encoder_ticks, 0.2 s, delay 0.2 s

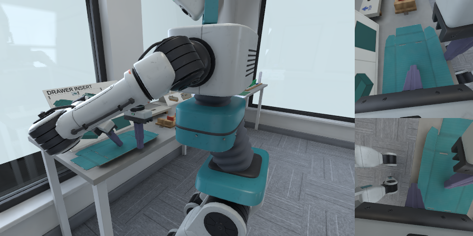R joints 67 12 -85 101 -110 93 5, 354 18 31, -4 1 -100, 99 -13 -4, 0. L joints 56 31 -69 86 -93 67 -54, 472 28 18, -6 -55 -83, -99 13 -1, 0. Torso joints 322. Base. Camera -146 607 415, 44 -84 -32, -88 -47 0
2807,2182,1077,3195,795,3106,2101,0,2681,2404,1259,3027,992,2809,1438,0,322,0,0,2048

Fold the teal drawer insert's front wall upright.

2783,2330,1132,3303,773,2996,2047,0,2674,2397,1251,3014,986,2807,1434,0,322,0,0,2048
